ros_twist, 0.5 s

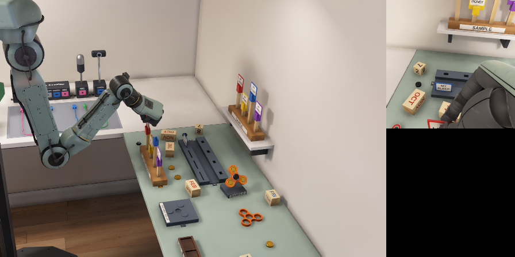R 498 209 950, -6 49 -87, 99 -6 -10, 0, tips 19 42 149, 23 60 150, 8 54 76, -14 52 67. Base. Camera 388 -1562 1945, 14 85 -50, 99 -13 6

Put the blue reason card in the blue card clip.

twist: {linear: {x: 0.000, y: 0.000, z: 0.000}, angular: {x: 0.00, y: 0.00, z: 0.00}}
gripper: {position: 0.007}
thumb: {thumb_x: 0.001, thumb_y: -0.015, thumb_z: 0.000}
index: {index_x: -0.003, index_y: 0.024, index_z: 0.002}
middle: {middle_x: 0.000, middle_y: -0.004, middle_z: 0.017}
ring: {ring_x: 0.000, ring_y: -0.002, ring_z: 0.013}
cmd_vel: {linear: {x: 0.000, y: 0.000}, angular: {z: 0.000}}
